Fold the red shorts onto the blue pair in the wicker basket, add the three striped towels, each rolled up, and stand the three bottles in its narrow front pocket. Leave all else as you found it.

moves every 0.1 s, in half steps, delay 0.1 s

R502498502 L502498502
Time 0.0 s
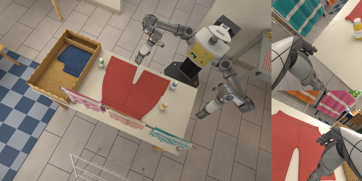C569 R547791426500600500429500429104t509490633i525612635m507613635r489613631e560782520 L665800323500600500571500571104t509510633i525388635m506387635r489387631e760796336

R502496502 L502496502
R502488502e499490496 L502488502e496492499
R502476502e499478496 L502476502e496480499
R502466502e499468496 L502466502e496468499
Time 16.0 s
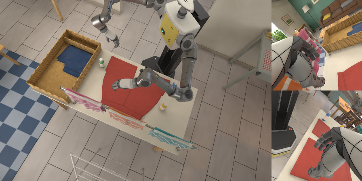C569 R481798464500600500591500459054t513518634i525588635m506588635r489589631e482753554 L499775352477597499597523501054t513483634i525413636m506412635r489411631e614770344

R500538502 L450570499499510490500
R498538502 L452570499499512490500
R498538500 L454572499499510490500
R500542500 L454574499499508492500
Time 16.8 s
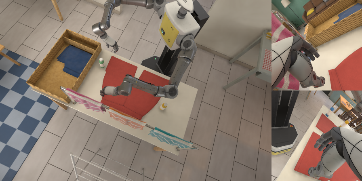C569 R479817464500600500591500459059t513513634i525588635m506588635r489589631e483763552 L478808352492600501599508486058t513486634i525412636m506412635r489411631e591780354

R498550498e502528484 L461578503497508493500
R498552498e502524484 L463580505497508493500
R498552498 L467578505497506493500
R498542498 L475564505497504495500
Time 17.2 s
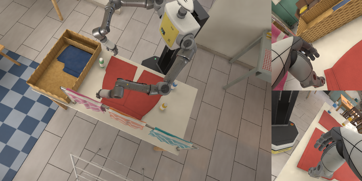C569 R478829463500600500591500459059t513513634i525588635m506588635r489589631e483769550 L469826352498600501598502480058t513486634i525412636m506412635r489411631e579783362

R500530498 L483546504498504498500
R502514500 L493522503
hold
hold
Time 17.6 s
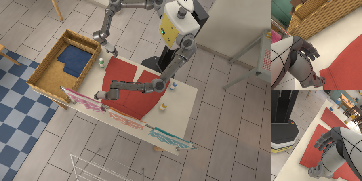C569 R478835463500600500591500459059t513513634i525588635m506588635r489589631e484771550 L466835352500600500598500478058t513486634i525412636m506412635r489411631e575784366

hold
R502506500 L500506500
R500514498 L498514502
R500522498 L497522504500502500500
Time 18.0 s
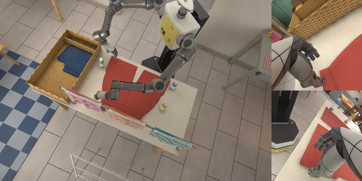C569 R478836462500600500591500459059t513513634i525588635m506588635r489589631e484772549 L466836352500600500598500478058t513486634i525412636m506412635r489411631e575785367

R500528500 L498528502498504500500
R500532500 L496530501
R500532498 L496530501500502500500
R500530498498500500500 L498530502500504500500
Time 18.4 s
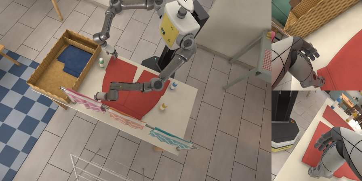C569 R477843462500600500591500459059t513513634i525588635m506588635r489589631e485776548 L464843352500600500597500476058t513486634i525412636m506412635r489411631e571786371

R500530498 L497528504
R500524498e502510484 L497522504500502502500
R502516498 L499514504
R502506500 L504506503
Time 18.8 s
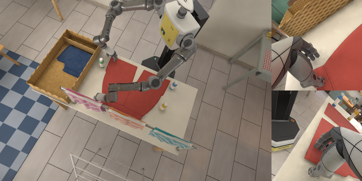C569 R477849461501600499591499459059t513513634i525588635m506588635r489589631e485779546 L463849353500600500596500474058t513486634i525412636m506412635r489411631e568787374

L504500501498500500500
hold
hold
hold
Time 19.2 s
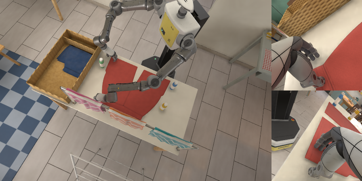C569 R477850461500600499591499459059t513513634i525588635m506588635r489589631e485779546 L463850352500600499596500474058t513486634i525412636m506412635r489411631e568787374

hold
L505496505
hold
hold
hold
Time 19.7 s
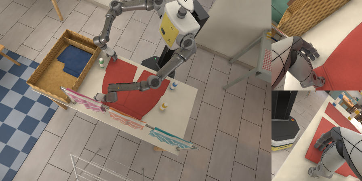C569 R477850461500600499591499459059t513513634i525588635m506588635r489589631e485779546 L463850352500600499596500474058t513486634i525412636m506412635r489411631e568787374

R502500500
R502502500 L506500503
R502502500 L506502503
R502502502 L504504503
R502504502 L504504503
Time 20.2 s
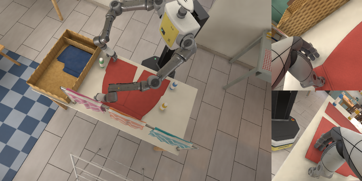C569 R477850461500600499591499459059t513513634i525588635m506588635r489589631e485779546 L463850352500600499596500474058t513486634i525412636m506412635r489411631e568788375

R502504500 L504502503
R502502500 L504502503
R502502500 L504504503
R502504500t500501500r500497500 L506506503r500503500
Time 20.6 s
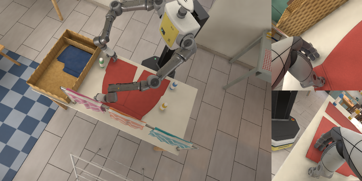C569 R477851461500600499591499459059t513513634i525588635m506588635r489589631e486780546 L463851352500600499596500474059t513487634i525412636m506412635r489411631e567787375

Rt500506500i500497500m500498500r500494500 Lt500494500i500503500m500502500r500506500
Rt500501500i500499500m500499500r500499500 Lt500499500i500501500r500501500
Rt500504500i500497500m500499500r500498500 Lt500496500i500502500m500501500r500501500
Rt500510499i500493500m500496500r500496500 Lt501488499i500506499m500503499r500503500
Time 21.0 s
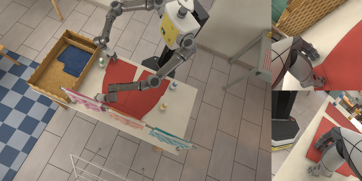C569 R477851461501600499591499459055t513516634i525587635m506587635r489586631e486780546 L463851352500600499596499474056t513486634i525413636m506413635r489414631e567787376

Rt500502500i500497500m500497500r500498500 Lt500497501i500503500m500503500r500502500
Rt500503500i500497500m500499500r500498500 Lt500493500i500503500r500503500
R500504502t499496500i500499500m500498500r500501500 Lt501483498i500507499m500505499r500504500
Rt500500501i500496500m500497500r500499500 Lt500499500i500501500m500501500r500501500
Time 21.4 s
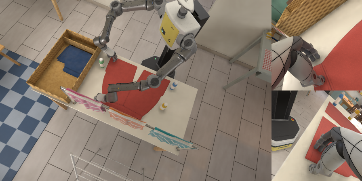C569 R477851461501600499591499459048t514521634i525584635m506585635r489583631e486780545 L463851352501600499596499474050t513483634i525417635m506416635r489417631e567787376

Rt500501500i500498500m500500501r500497500 L502504502t500498500i500501500m500501500r500501500
Rt501510499i500494500m500498500 Li500498501m500500501r500499500
Rt500500499i500497500m500498500r500499500
Rt500500501i500495500m500495500r500499500 Lt500498500i500502500m500503500r500502500
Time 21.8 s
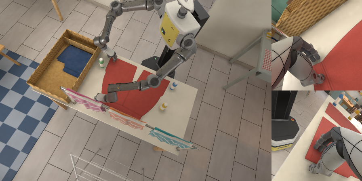C569 R477851461501600499591499459042t514525634i525583635m506583635r489580631e486780545 L463851353500600499596499474045t514479634i525419635m506418635r489419631e567787376

Rt499497501i500499500m500499501r500499500 Lt500497500m500501500r500505500
Rt500506500i500496500m500499500r500497500 Lt501490499i500506499m500503499r500506500
Rt500501500i500498500m500499500r500499500 Lt500498500i500501500m500501500r499500500
Rt500503500r500499500 L504506503t500494500i500503500m500502500r500501500
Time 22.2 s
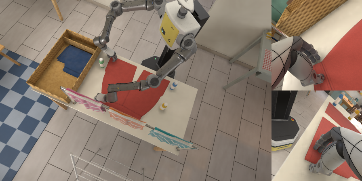C569 R477851461501600499591499459040t514525634i525581636m506582635r489578631e486780545 L463851352500600499596499474039t514477634i525423635m506421635r489424631e567787376

Rt500497500i500497500m500496500r500501500 Lt500502500i500498500m500500501r500498500
Rt500501500i500496500m500497500r500498500 L504504503t500500501i500499500r500502500
Ri500495500m500495500 Lt500494499i500503499m500502499r500505500
Rt501506499i500497500m500499500r500497500 Lt500500501i500500501m500502499r500501500
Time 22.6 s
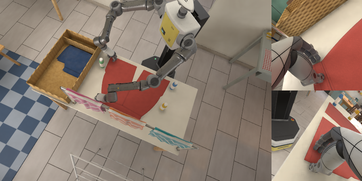C569 R477851461501600499591499459038t514525634i525579636m506579635r489577631e486780545 L463851352500600499596499474039t514477634i525423635m506422635r489424631e567787376

Rt500500499m500499500r499500500 Lt500498500i500499500m500501500
Rt500501500i500498500m500499500r500499500 L504506503t501490499i500503500m500502500r500502500
Rt500497501i500497500m500497500r500501500 Lt500499500i500501500m500500501r500499500
Rt500501501i500495500m500496500r500498500 Li500503500m500503500r500501500
